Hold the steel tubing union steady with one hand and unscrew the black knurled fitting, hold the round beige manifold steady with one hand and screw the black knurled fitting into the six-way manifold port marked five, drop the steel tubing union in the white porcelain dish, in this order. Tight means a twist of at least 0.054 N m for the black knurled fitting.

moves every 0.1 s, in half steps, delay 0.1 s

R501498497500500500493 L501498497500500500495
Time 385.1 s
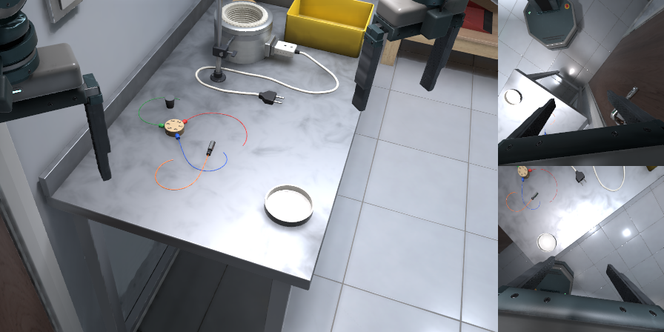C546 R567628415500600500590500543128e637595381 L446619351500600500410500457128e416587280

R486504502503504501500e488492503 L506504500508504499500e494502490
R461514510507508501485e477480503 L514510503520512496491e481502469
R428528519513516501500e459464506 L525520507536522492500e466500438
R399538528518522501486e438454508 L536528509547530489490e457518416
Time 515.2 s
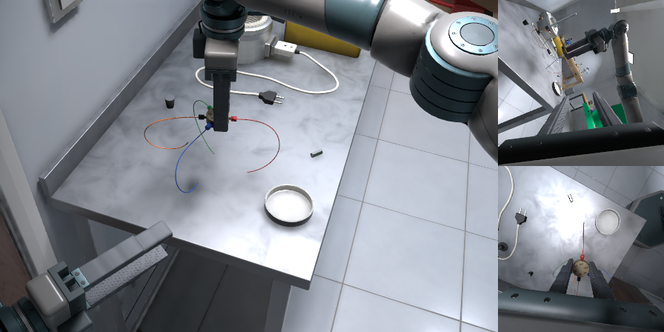C546 R497649420501600500505500400039e567584371 L480643352575500566517403481058e434676229

R503534501501446502500
R503534501501446502500
R504536500500446500500
R503536501500444500500
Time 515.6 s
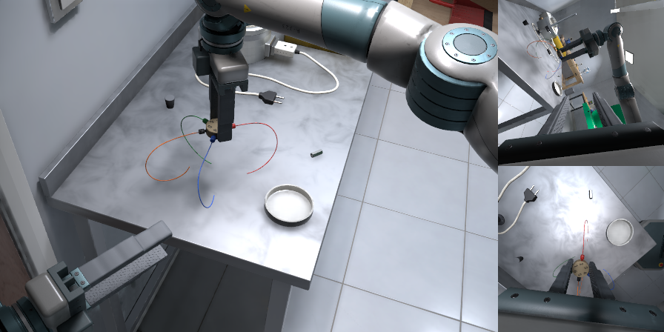C546 R497655420500600500534500406039e567587371 L480643352575500566517403481058e434676229

R502538499500444500500
R502540499500446500500
R502544499500446500500
R500550500500448500500
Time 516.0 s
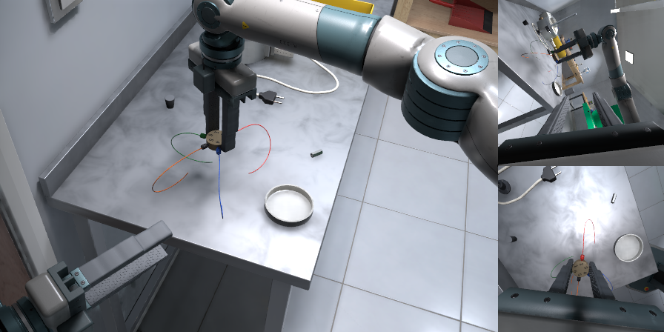C546 R497662421500600500563500422039e567591371 L480643352575500566517403481058e434676229

R502558499500456500500
R502560499500468500500
R504556498501482502500
R503550497501490502500
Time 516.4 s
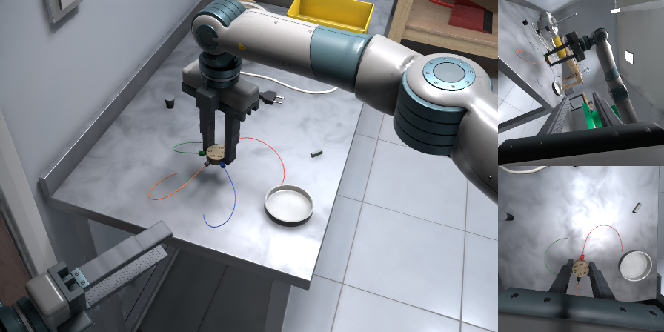C546 R496671421501600500582499442039e565597371 L480643352575500566517403481058e434676229

R504538498
R503530497
R501516497
hold
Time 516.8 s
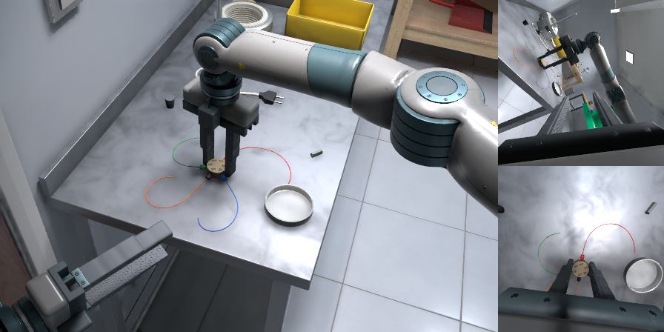C546 R496679421500600500584500446039e565602371 L480643352575500566517403481058e434676229

hold
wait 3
R506498498
L504498500
hold
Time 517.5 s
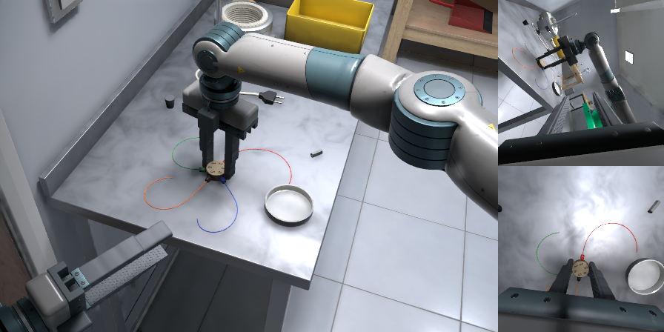C546 R496680421500600500584500446039e565603371 L480643352575500566517403481058e434676229

R505496496
hold
hold
hold
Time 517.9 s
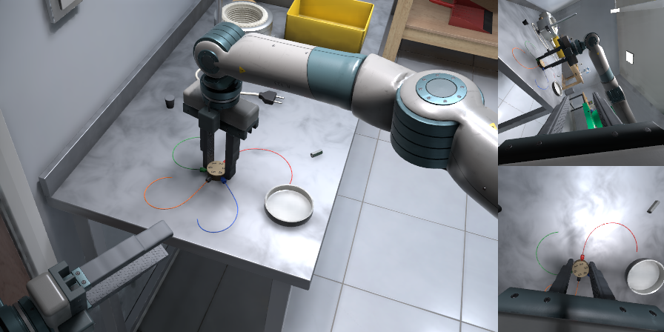C546 R496680421500600500584500446039e566603371 L480643352575500566517403481058e434676229

R504498498500500500514
R504498498500500500512
hold
hold
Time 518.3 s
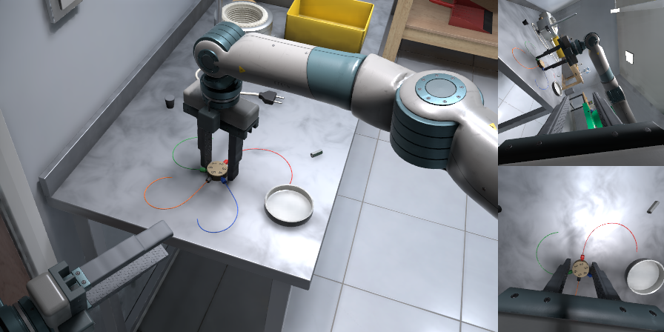C546 R497680421500600500584500446051e565603371 L480643352575500566517403481058e434676229

R503494497
R503486497
R503472497
R506452498
R519440503500504500497
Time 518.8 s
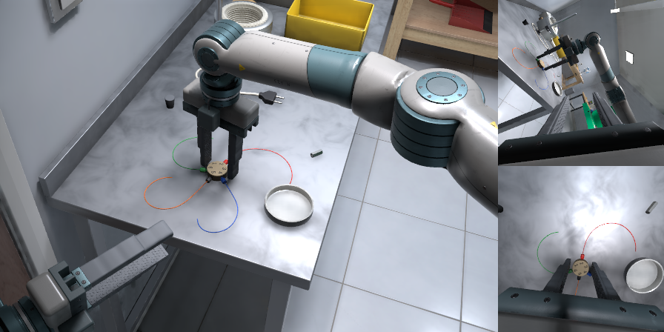C546 R496679421500600500584500446051e566602371 L480643352575500566517403481058e434676229

R550440512500514500500
R588454520500526500496
R621472530500534500500
R639486534498540501495e627482541
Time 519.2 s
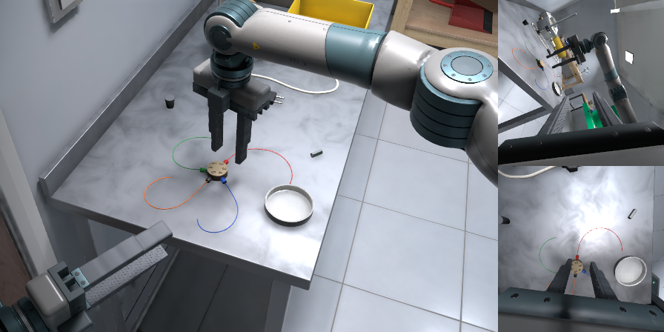C546 R503669423500600501580500440044e574595375 L480643352575500566517403481058e434676229

R644494536498542501500e628488532
R642498535498542501497e618488523 L502498499
R634502531500538500500e606494517
R618502529500532500500e589500511
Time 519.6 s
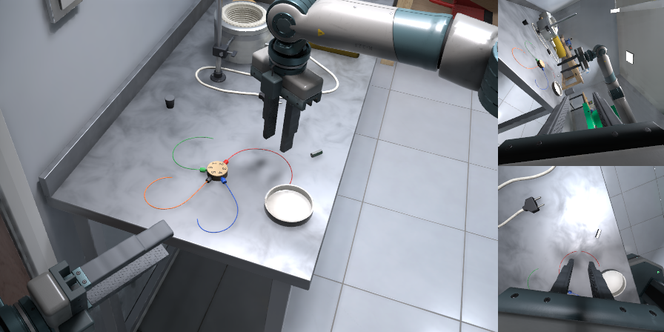C546 R527668429500600500563500422036e598592382 L480643352575500566517403481058e434676229

R594504524500520500500
R569508515497510499500
R538506508
R516500502500502500497
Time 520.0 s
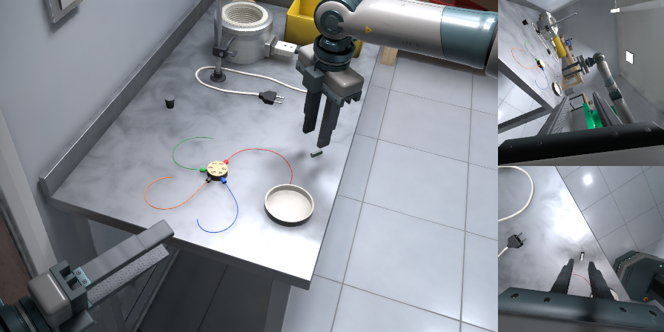C546 R545669435500600500551500414036e613592383 L480643352575500566517403481058e434676229

R504498498500500500497
hold
R501498497500500500500
hold
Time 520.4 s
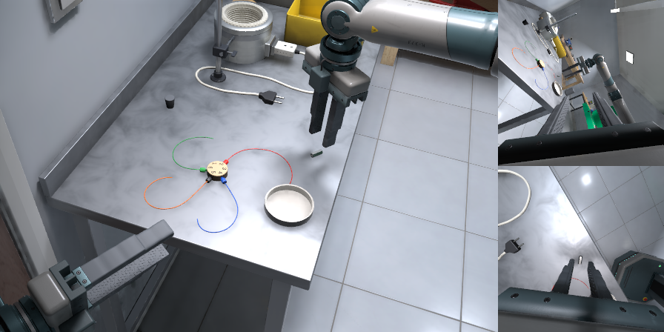C546 R546669435500600500551500414033e614592383 L480643352575500566517403481058e434676230

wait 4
R500498500
hold
R499498498
hold
hold
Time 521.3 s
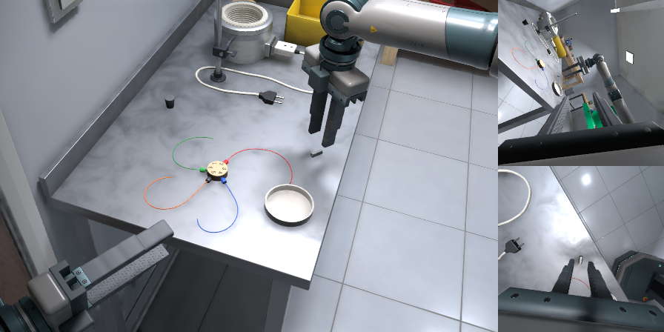C546 R546669435500600500551500414033e613592383 L480643352575500566517403481058e434676229

hold
R499514498500500500496
R499532498500502500491
R499548498
R499550498
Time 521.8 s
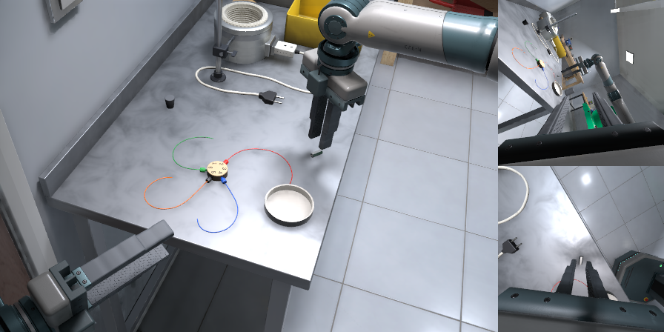C546 R546673435500600500550500413024e613593383 L480643352575500566517403481058e434676229

R501542497
R501530497
R501518497
hold
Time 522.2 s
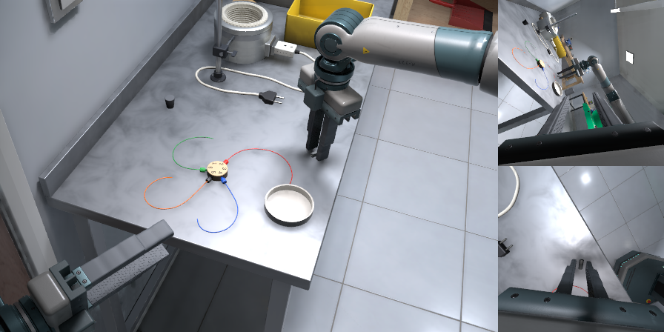C546 R545680435500600499550499413024e612598383 L480643352575500566517403481058e434676230

R501500497
hold
R501498497500500500476
hold
hold
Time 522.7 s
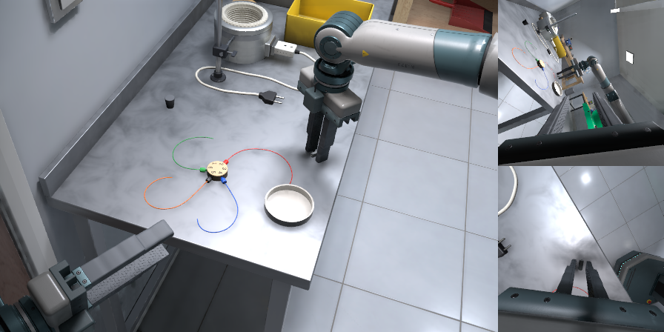C546 R545681435500600500550499413015e612598383 L480643352575500566517403481058e434676229

hold
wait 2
R500478494
R496458484
R486438467
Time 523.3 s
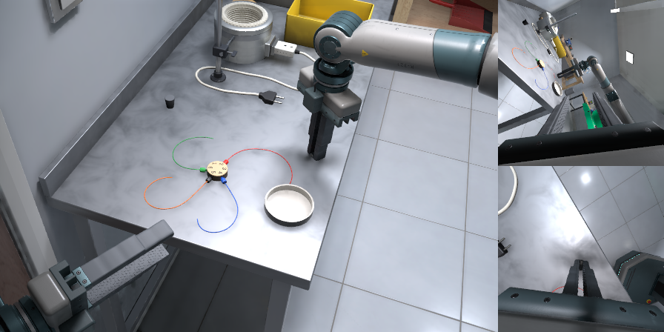C546 R545679434500600499550499413010e612597383 L480643352575500566517403481058e434676229

R478436446
R466452423500500500500
R456474404
R451490392
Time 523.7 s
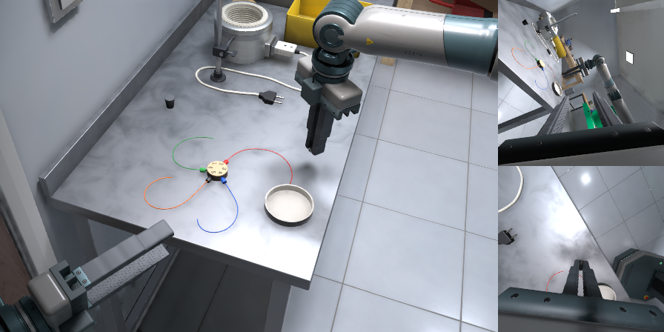C546 R541670425500600500550500413010e615591383 L480643352575500566517403481058e434676229

R448498389e482488499
R453506396
R458514409
R470528432
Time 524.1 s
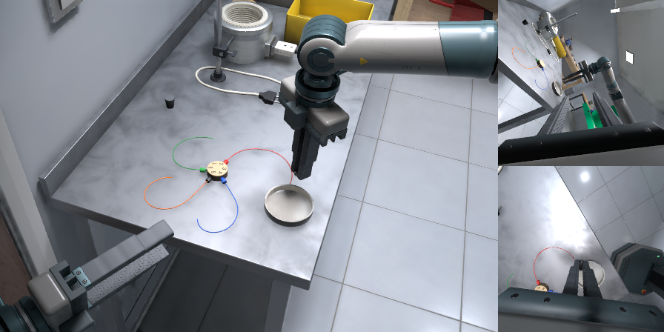C546 R533670408500600501550500413010e613589383 L480643352575500566517403481058e434677230

R480540452
R490544470
R495536483
R498522490
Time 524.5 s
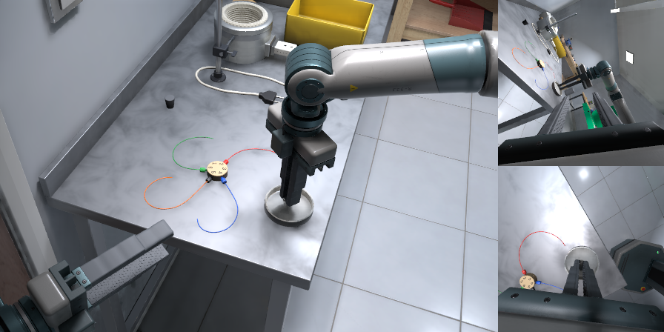C546 R528676399500600500550500413010e610592383 L480643352575500566517403481058e433677230

hold
hold
R502500499
hold
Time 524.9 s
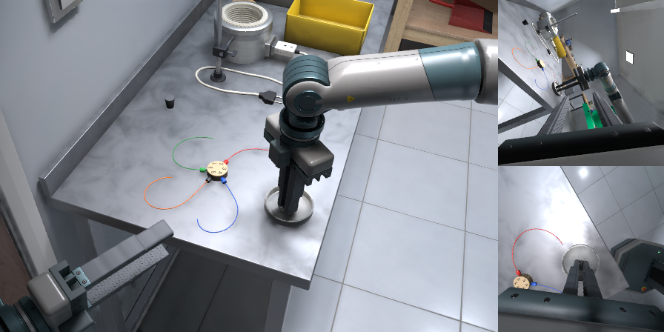C546 R528679398500600500550500413010e610594383 L480643352575500566517403481058e433677230

hold
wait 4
R503498501500500500515
hold
hold
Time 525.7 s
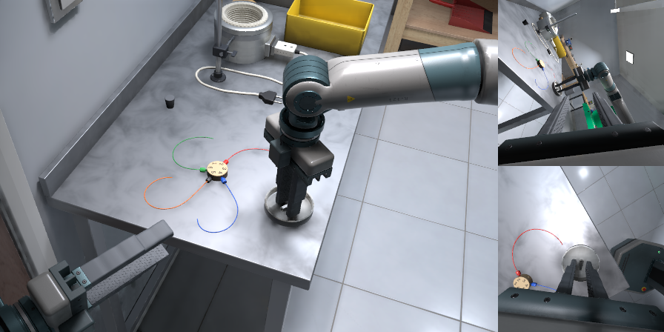C546 R528679398500600500550500413025e610594383 L480643352575500566517403481058e433677230

hold
R501488497
R501472497
R501450497500500500508
R502430499
